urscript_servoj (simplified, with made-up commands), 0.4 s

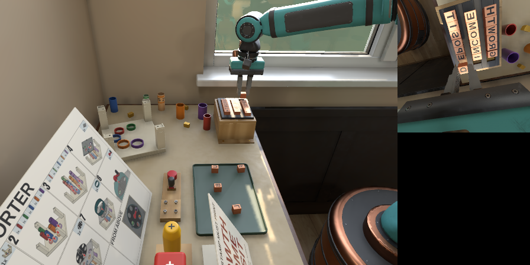R joints 29 7 99 0 74 61, 639 -324 126, 0 0 -100, 100 -1 0, 19. Camera 871 588 572, -7 -82 -56, -100 6 3
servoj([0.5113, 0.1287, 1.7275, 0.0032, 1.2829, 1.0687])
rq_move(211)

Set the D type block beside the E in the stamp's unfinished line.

servoj([0.5082, 0.1280, 1.7307, 0.0034, 1.2806, 1.0714])
rq_move(255)
